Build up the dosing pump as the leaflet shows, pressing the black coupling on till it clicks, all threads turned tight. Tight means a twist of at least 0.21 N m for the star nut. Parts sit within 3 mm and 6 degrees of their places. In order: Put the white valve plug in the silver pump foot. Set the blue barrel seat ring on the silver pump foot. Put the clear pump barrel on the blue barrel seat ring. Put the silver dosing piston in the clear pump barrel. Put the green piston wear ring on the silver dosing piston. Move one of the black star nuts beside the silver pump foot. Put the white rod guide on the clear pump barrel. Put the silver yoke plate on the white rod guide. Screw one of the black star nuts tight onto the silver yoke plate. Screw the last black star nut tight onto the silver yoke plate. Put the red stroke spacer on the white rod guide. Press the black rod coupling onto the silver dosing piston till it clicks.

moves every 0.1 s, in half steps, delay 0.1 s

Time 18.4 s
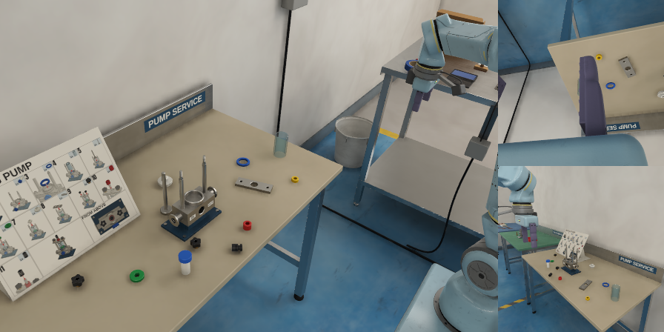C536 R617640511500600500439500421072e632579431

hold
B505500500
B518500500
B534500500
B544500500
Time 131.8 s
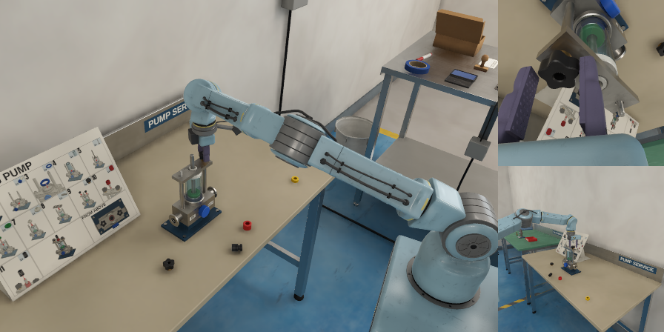C536 R476686509502600503546502411039e530629449

R508500510500408500500e510478509
R507502512500406500500e513476516
R505498513500404500500
R503500514500404500500
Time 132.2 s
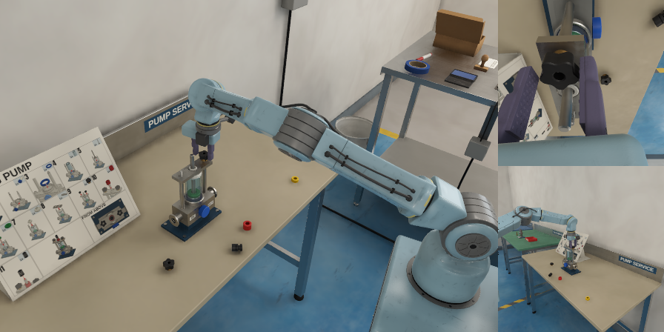C536 R478686512500600504592501462039e532625450

R500500515500398500500
R501500517500398500500
R495500515500396500500
R490500513497392499500
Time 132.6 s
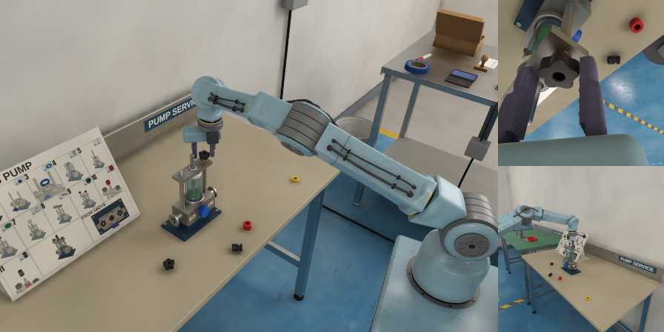C536 R478686515498600504594500534039e533624454

R490500513499392498500
R487500512500392500500
R485500506498392501500
R484500504498392501500
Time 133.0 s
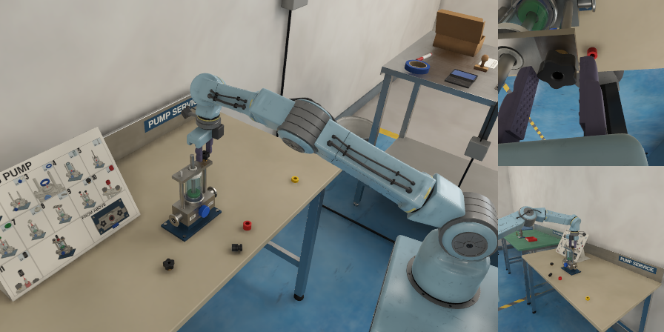C536 R476686517497600502540499592039e535626460

R483500501500390500500
R483500496500392500500
R484502493499392498500
R486500493500390500500
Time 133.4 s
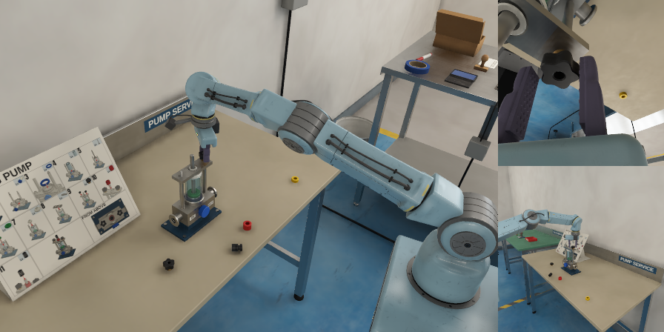C536 R472686517497600500461499592039e536631465

R488500487500390500500
R491500484500392500500
R494500485499396498500
R498500484497398499500
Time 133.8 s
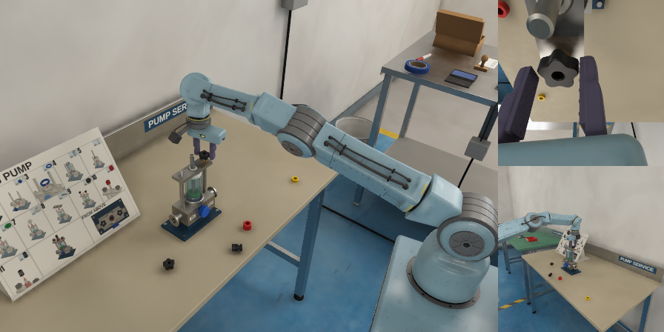C536 R470686515499600499406500535039e536635467

R501502487498412501500
R503500490500434500500
R504498494500460500488
R504500498500482500500
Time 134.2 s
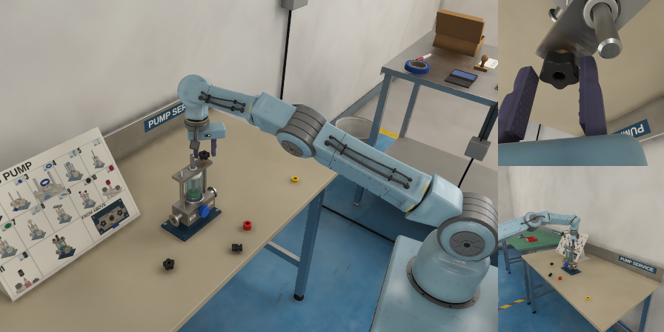C536 R470686512501600499404501471039e535634466

R503500503500510500500
R501500508502552499500
R501500513502586499500
R503500514500602500492
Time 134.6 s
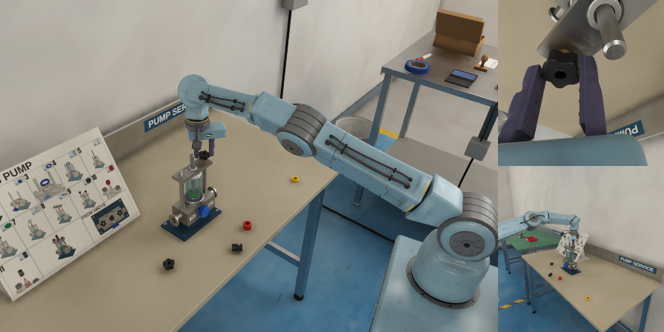C536 R470686513501600499402501479031e535633465

R505500513500606500500
R507500512502608499500
R511500511500612500504
R512500508500614500500
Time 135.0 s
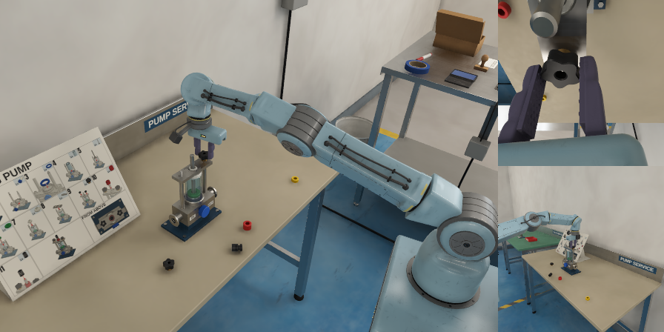C536 R471686515499600499415500553031e536633466

R513500505500614500500
R514500503500612500500
R515500500502612499500
R514500497502612499500
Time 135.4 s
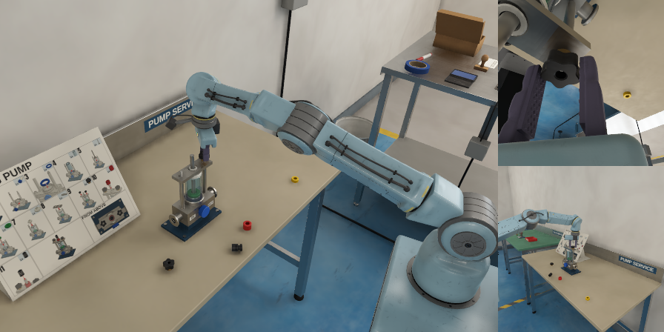C536 R474686517497600500484499599031e535630463

R513500495500610500500
R511500491500612500500
R509500490502610499500
R506500489502606499500
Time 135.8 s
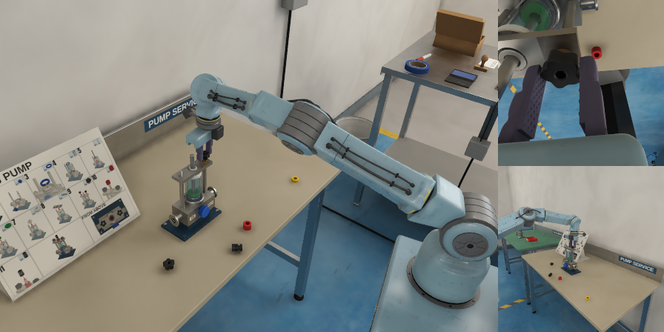C536 R477686516497600502561500579031e534626457

R504500488500602500500
R501500487500600500500
R499500487502600499500
R497500488502598499500
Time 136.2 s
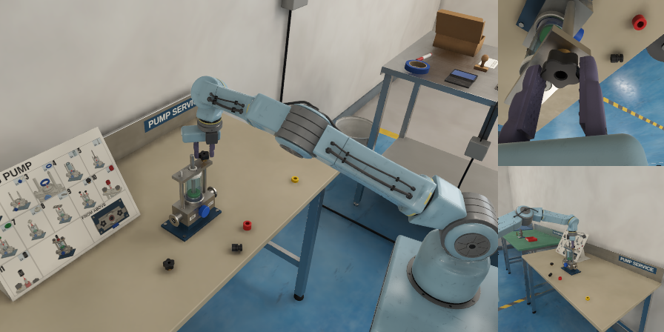C536 R478686514498600504599501513031e533625452

R494500490500596500500
R494500490500594500500
R491500493500592500500
R491500493500592500500
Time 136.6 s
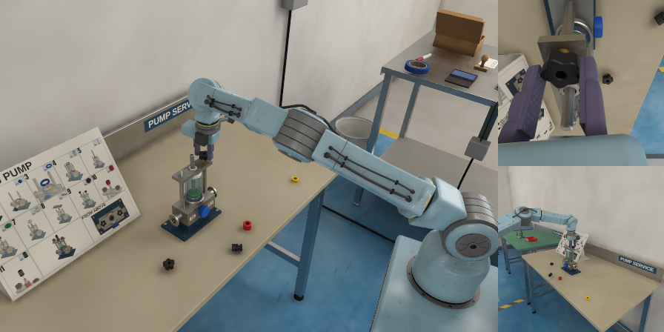C536 R477686511501600504584502445031e531626450

R490500496500590500500
R488500498500588500500
R489500500500586500500
R492500501500558500500
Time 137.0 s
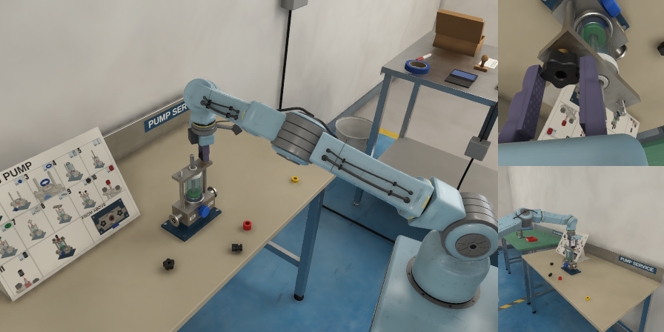C536 R475686509502600503539502408031e531629451

hold
hold
hold
R500500500500500500510
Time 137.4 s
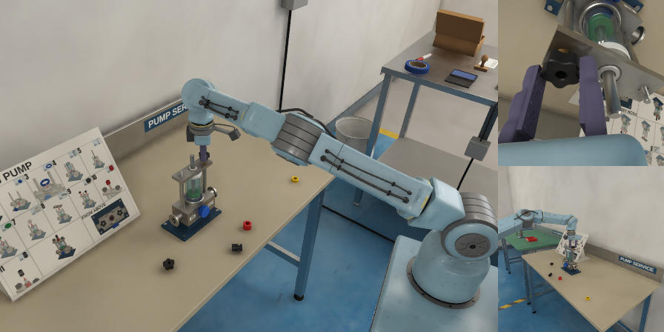C536 R474686509502600502506502400031e531630452

R502500499500494500507
R506500500500462500500
R511500500500430500500
R512500502500414500500
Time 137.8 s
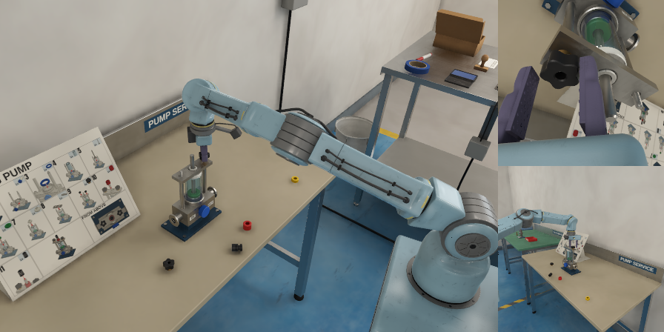C536 R475686509502600502524502403038e531629451

R512500504500410500500
R512500508500408500500
R511500511500408500500
R507500512500406500500
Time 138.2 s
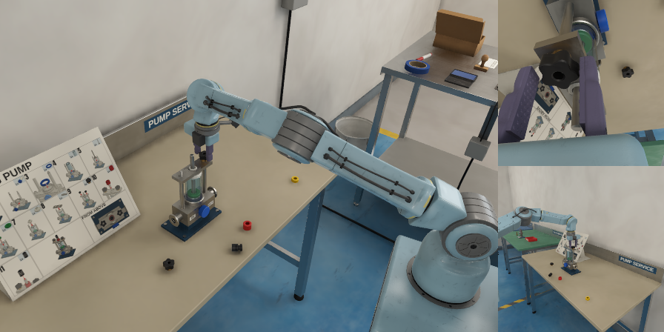C536 R477686510501600504579502439038e531626449

R506500515500404500500
R504500516500402500500
R502500514500400500500
R497500514500398500500
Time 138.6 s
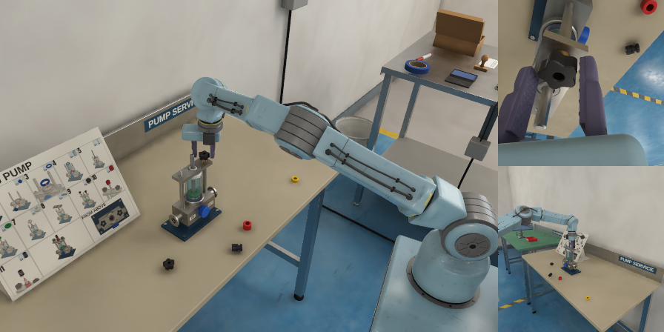C536 R479686514499600504600501506038e532625451

R493500516500396500500
R492500516497392499500
R490500513499390498500
R487500510500392500500
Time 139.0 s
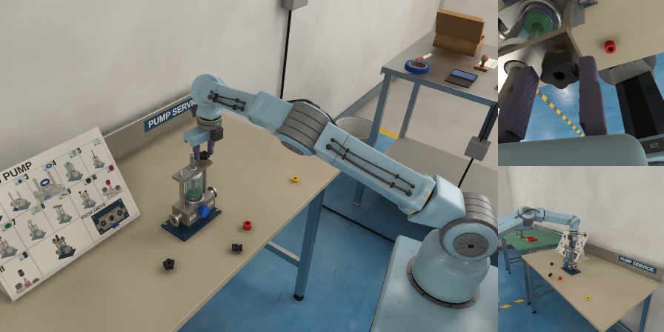C536 R477686517498600503565500576038e534626456

R484500504498394501500
R484500504498392501500
R484500502500392500500
R483500496500390500500
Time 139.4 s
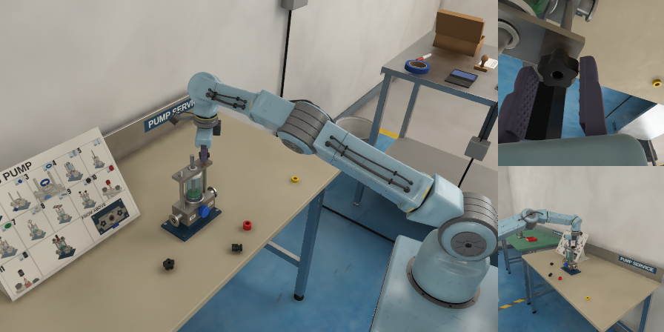C536 R474686518497600500490499599038e535629462

R484502493500394500500
R487500490500390500500
R488500487499392498500
R490500487499394498500
